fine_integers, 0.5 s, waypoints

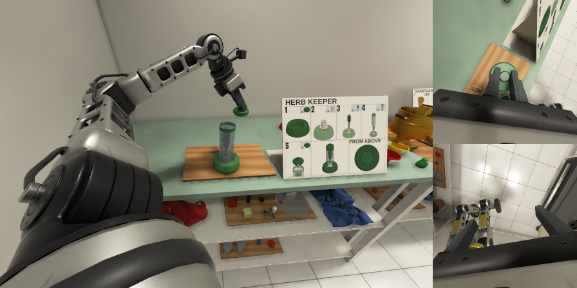R 296 -359 254, 0 0 -100, 0 -100 0, 110. L 463 469 249, 54 -12 -83, -23 -97 0, 18. Base. Head 56 33. Camera 90 74 433, 47 70 -55, 83 -56 0
29622,-35884,25428,31402,-14,-17,11000,46254,46913,24899,29267,-3370,8868,1819,0,0,0,9787,5774

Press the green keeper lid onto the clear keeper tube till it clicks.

29620,-35876,25431,31400,-13,-6,11000,39594,45701,24056,29684,-1909,8922,0,23,0,1,9785,5774
